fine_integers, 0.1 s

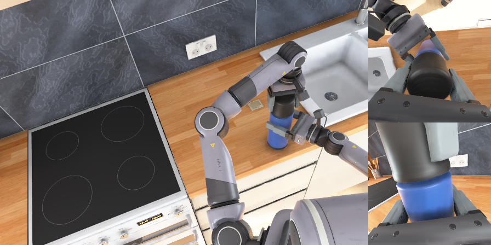R 521 270 146, 21 98 0, 98 -21 0, 76. L 517 251 227, 0 2 -100, -51 86 2, 73. Camera -154 147 1014, 49 38 -78, 43 -89 -16
52129,26974,14605,-13626,-10979,-13646,7596,51659,25126,22695,-8253,30303,295,7306

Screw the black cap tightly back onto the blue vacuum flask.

52086,26944,14606,-13370,-11176,-13321,6605,51850,25086,22410,-1502,31245,260,6329
